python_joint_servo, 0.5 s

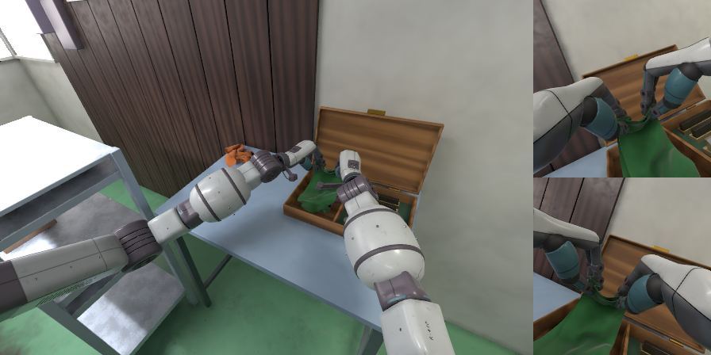R joints 84 31 -62 70 24 -20 53, 1039 -114 994, 56 35 -76, 78 9 62, 0, tips 21 50 154, 31 65 156, 5 62 154. L joints 74 10 -38 67 16 -30 32, 1039 -37 999, 56 -35 -75, -78 10 -62, 0, tips 21 -45 154, 31 -62 155, 4 -56 153. Torso joints 475. Base. Camera 289 -304 1554, 65 45 -61, 52 -85 -8
right.servo_j([1.472, 0.545, -1.083, 1.229, 0.426, -0.347, 0.923])
right.gripper.move(0.000)
right.move_thumb(0.021, 0.050, 0.154)
right.move_index(0.031, 0.065, 0.156)
right.move_middle(0.005, 0.062, 0.154)
left.servo_j([1.296, 0.177, -0.659, 1.177, 0.283, -0.520, 0.562])
left.gripper.move(0.000)
left.move_thumb(0.021, -0.045, 0.154)
left.move_index(0.031, -0.062, 0.155)
left.move_middle(0.004, -0.056, 0.153)
torso.move(0.475)
base.move(0.000, 0.000, 0.000)

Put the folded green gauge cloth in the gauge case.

right.servo_j([1.432, 0.574, -1.064, 1.307, 0.377, -0.385, 0.962])
right.gripper.move(0.001)
right.move_thumb(0.026, 0.088, 0.137)
right.move_index(0.028, 0.037, 0.143)
right.move_middle(0.007, 0.053, 0.148)
left.servo_j([1.245, 0.196, -0.647, 1.261, 0.259, -0.562, 0.581])
left.move_thumb(0.025, -0.083, 0.137)
left.move_index(0.028, -0.037, 0.143)
left.move_middle(0.007, -0.048, 0.148)
